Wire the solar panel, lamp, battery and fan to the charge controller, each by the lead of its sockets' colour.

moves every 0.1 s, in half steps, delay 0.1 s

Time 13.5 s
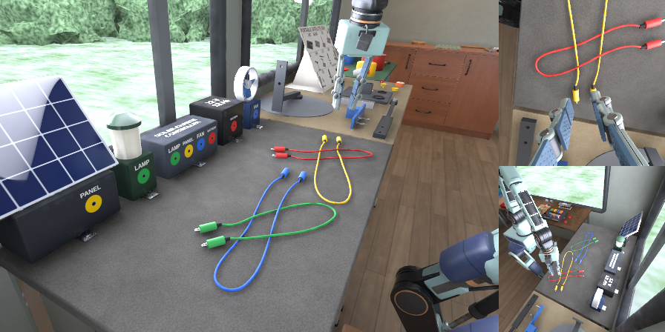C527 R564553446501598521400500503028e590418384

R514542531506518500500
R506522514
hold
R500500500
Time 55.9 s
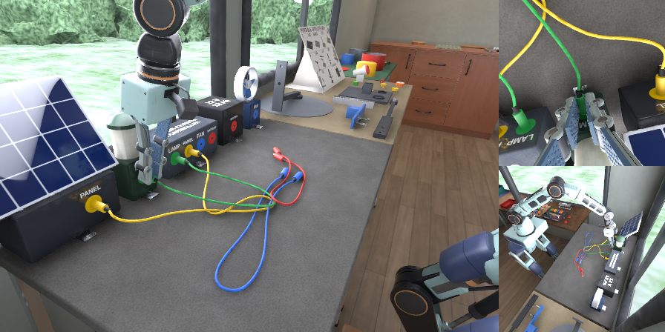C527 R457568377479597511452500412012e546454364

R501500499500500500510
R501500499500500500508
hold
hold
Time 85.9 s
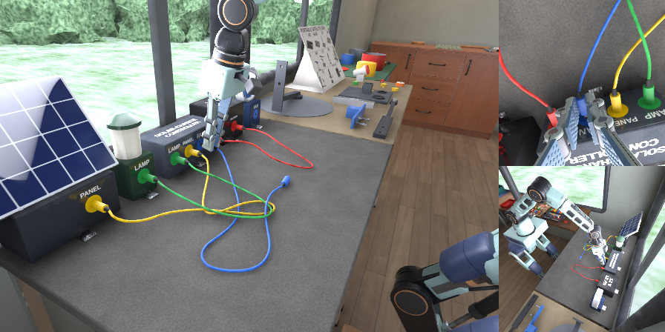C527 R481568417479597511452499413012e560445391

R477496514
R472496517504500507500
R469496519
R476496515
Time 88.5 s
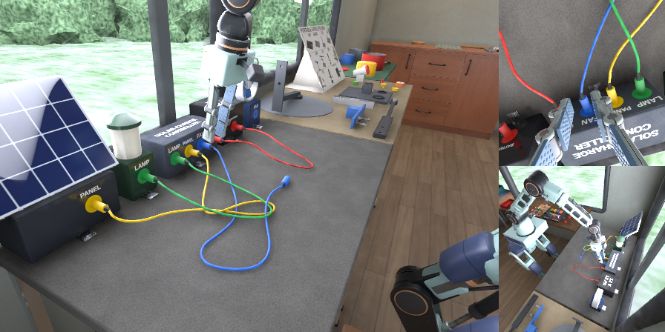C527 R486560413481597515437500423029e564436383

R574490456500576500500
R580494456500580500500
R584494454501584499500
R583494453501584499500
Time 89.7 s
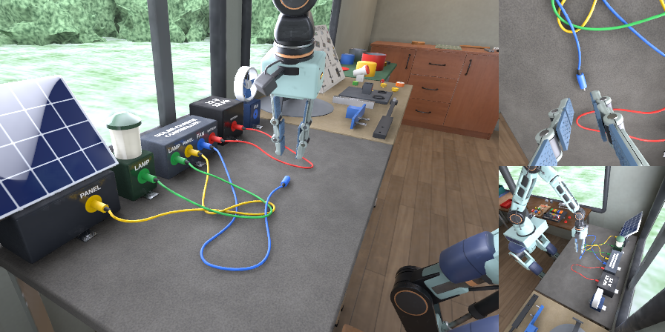C527 R523560393509597522407500538029e569426352

hold
hold
R497516500500500500493
R496534499
R494546497
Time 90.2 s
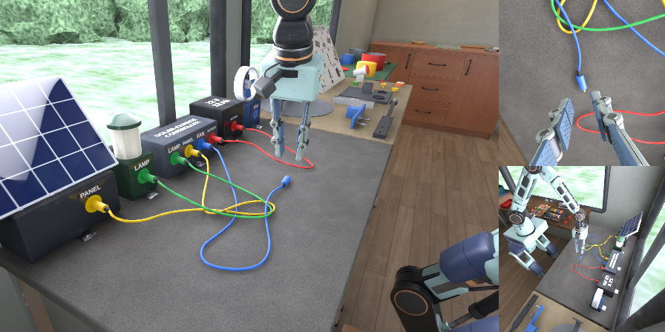C527 R522563392509597522407500538022e566428352

R496548499
R497546500
R499540501
R500532500
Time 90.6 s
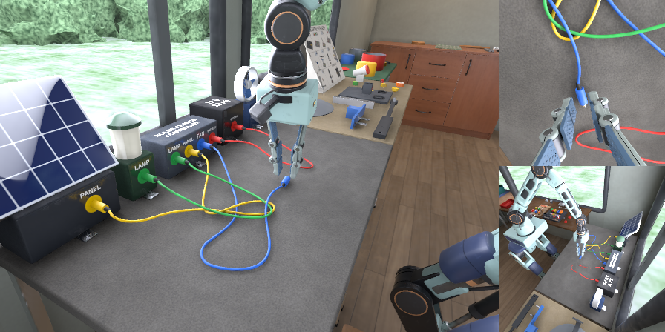C527 R522573392509597522407500538022e560434352

R500526500
R499516499
hold
hold
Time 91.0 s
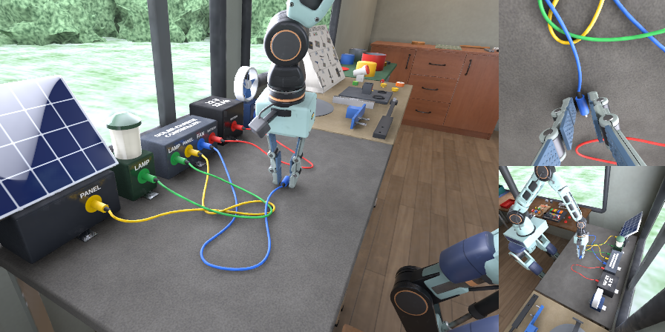C527 R522577392509597522407500538022e558437352

R500498500500500500489
hold
hold
hold
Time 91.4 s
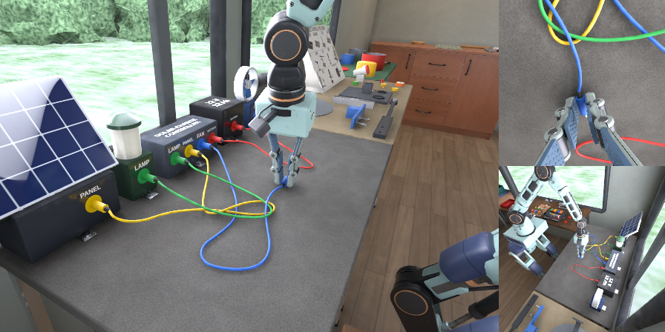C527 R522577392509597522407500538013e558436352

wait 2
R500480508500490500493
R500458523500480500493
R501438538500470500493
R502432554500460500500
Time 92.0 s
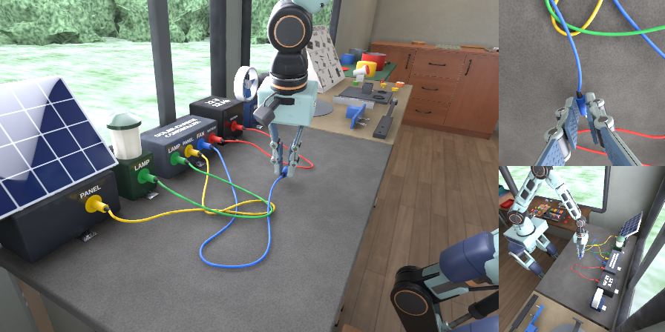C527 R522569397506597523403500525012e563431355

R503442578500452500500
R507462599500448500500
R510484613499446499500
R511496618499446499500
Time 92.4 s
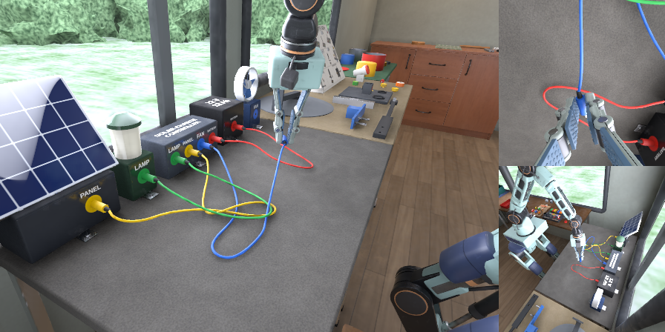C527 R523560416497597524401500487012e572425370

R511500618500446500500
R511500618501446501500
R511500618500446503500
R510500616499448501500e555526611
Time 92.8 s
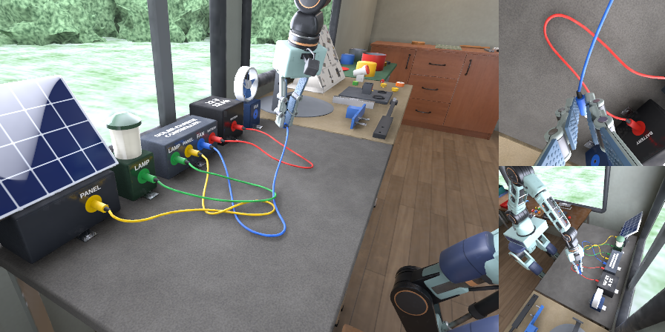C527 R525560442488597520414500450012e580427391

R510502619500448500500e558536611
R507508613500448500500e550546602
R492520595501452501500e533556588
R477532573501460501500
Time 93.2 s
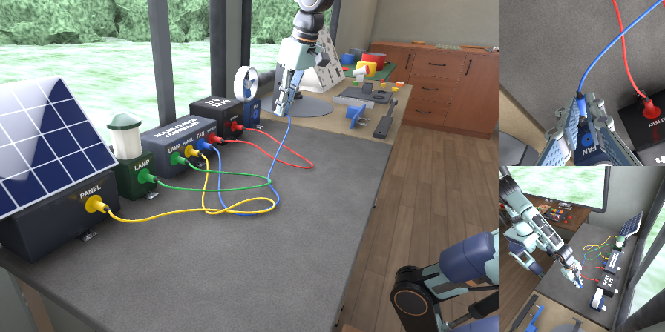C527 R525562465481597514439499421012e590437414

R471536545501470501500
R474530522501482501500
R484516510503492500500
hold
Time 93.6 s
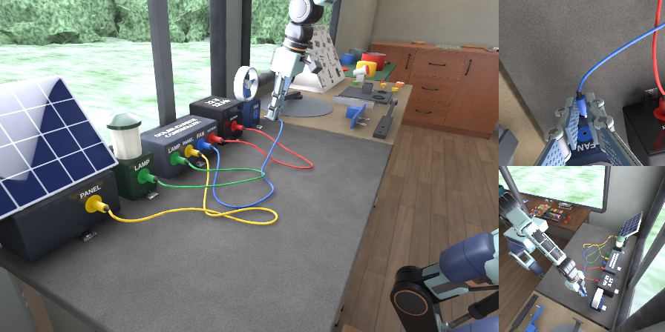C527 R520568472479597511452499412012e589446422

R500500500
hold
R499500501
R491500511
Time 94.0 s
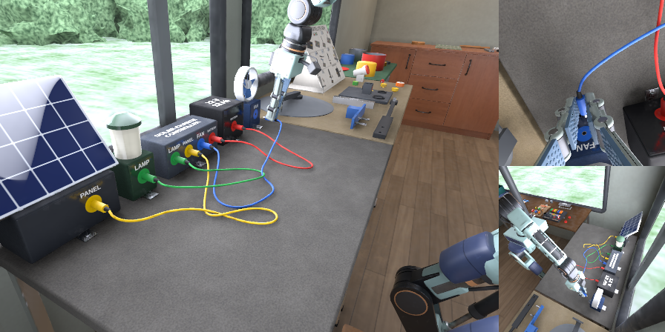C527 R520568472479597512452500412012e589446421

R484500524500498500500
R483500525
R484500521
R486500514
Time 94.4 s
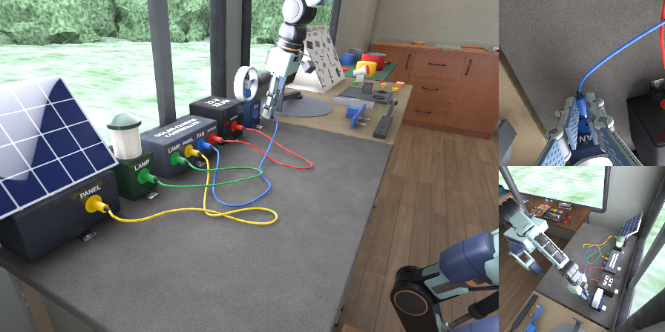C527 R516568477479597511453500412012e587451424

R484500510
R484498510501500501500
R484500510
R483498511501500504500
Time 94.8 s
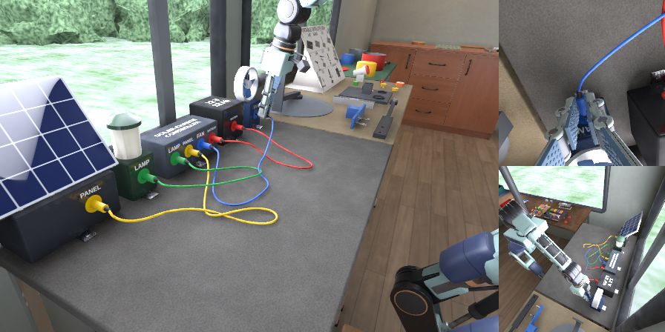C527 R513568479479597511453500412012e585453424

R479498512
R474496514503500506500
R474496514506500506500
R473496515
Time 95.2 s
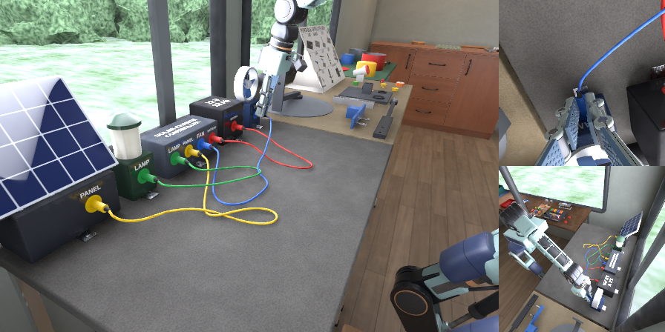C527 R512568480479597510452499412012e585455425

hold
R479496512504500507500
hold
hold
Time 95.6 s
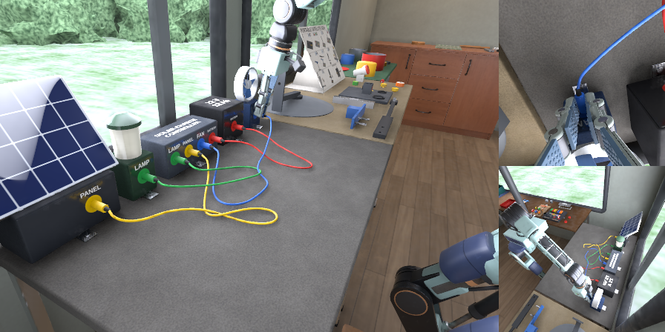C527 R511568480478597511452499412012e584456425

R489496506504500504500
R496498501503500503500
R500500500501500501500
R503500497500500500500
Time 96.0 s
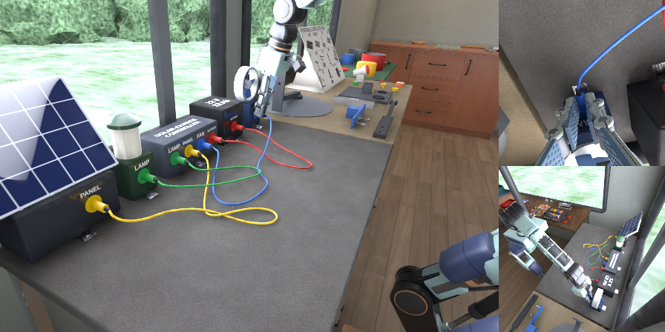C527 R511568480478597512452500412012e584455424

hold
hold
R503500497499500499510
R503500497499500499508
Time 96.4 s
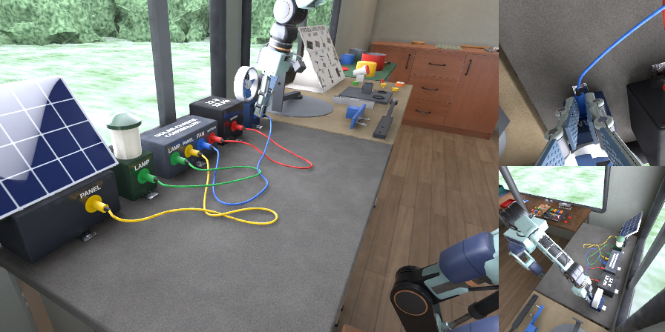C527 R511568480479597512452500412015e584455424

hold
hold
R500500500500500500506
R504488499
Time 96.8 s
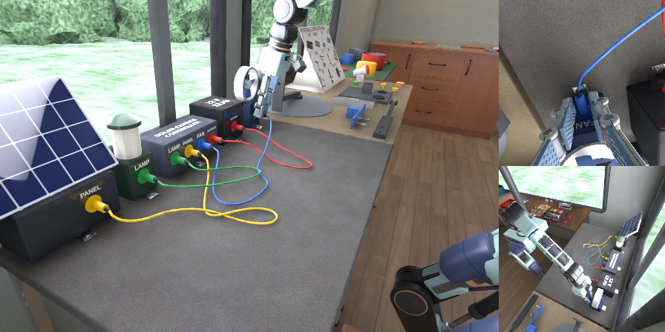C527 R512568480479597511452500412024e584455424

R511468494
R521452488
R528444483500500500540
R537440469500500500540
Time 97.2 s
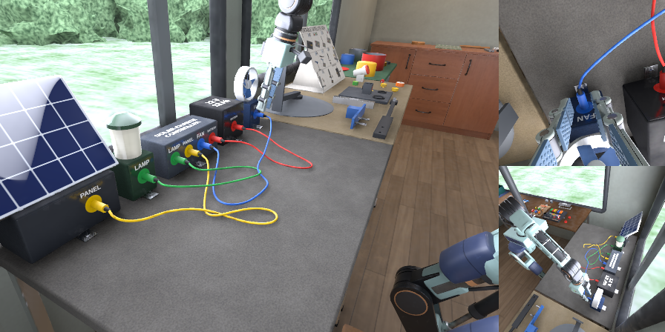C527 R516559478479597512452500412034e589446421

R542440451497500500540
R540440433497500500540
R538444424499500499540
R536444420499500499540
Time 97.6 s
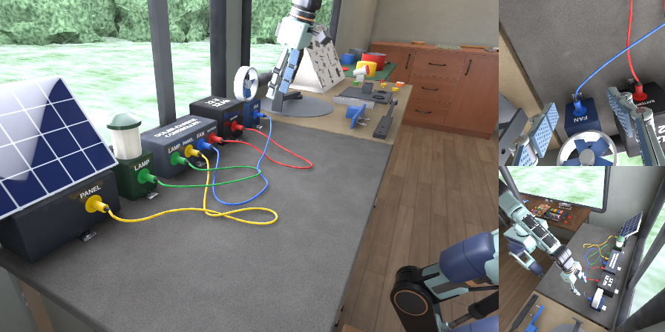C527 R524546464478597512452500412088e597431411

R535446421499500499540
R529454435499500499536
R520466449
R513480470
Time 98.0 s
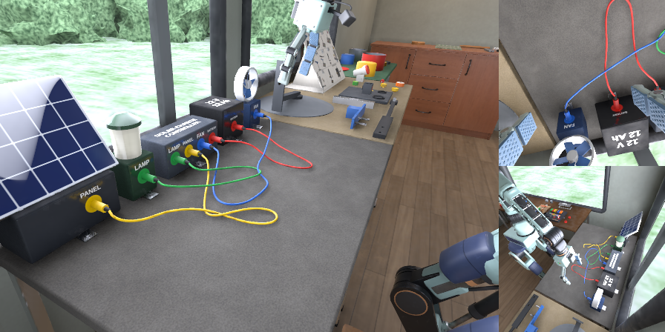C527 R531536450478597512452500412138e604420398

R506492489
hold
hold
hold
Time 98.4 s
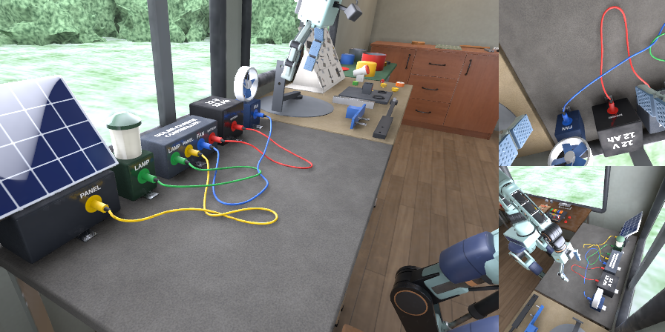C527 R532535449479597511452500412138e604419397

hold
hold
hold
hold
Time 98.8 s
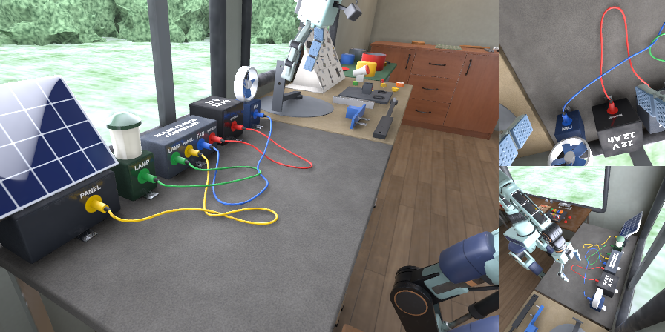C527 R532535449479597511452500412138e604419397

hold
hold
hold
hold
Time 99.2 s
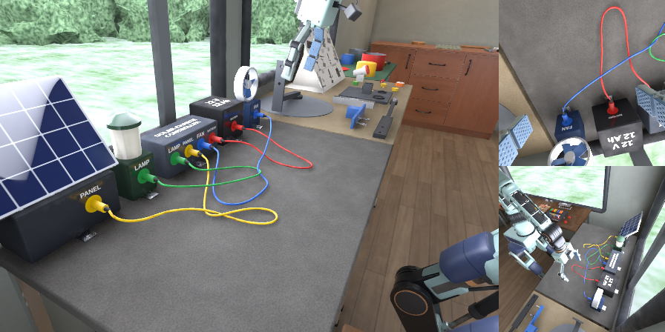C527 R532535449479597511452500412138e604419397

done
